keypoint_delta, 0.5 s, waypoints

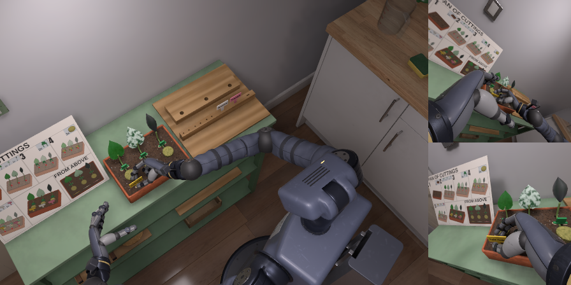R -249 1388 591, -67 62 -41, -54 -3 84, 18, tips 15 30 124, 24 63 125, 6 63 125, -10 40 65, -22 39 59. L -265 1226 404, 61 19 77, 79 -6 -61, 96, tips 15 12 123, 21 -106 124, 4 -106 125, -13 -107 122, -28 -104 102. Base. Camera 1480, 2 88 47, 100 -2 0

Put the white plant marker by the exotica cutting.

R523477519499502504504503497t500500500i500500500m500500500r500500501l500500500 L500500500 B500500500
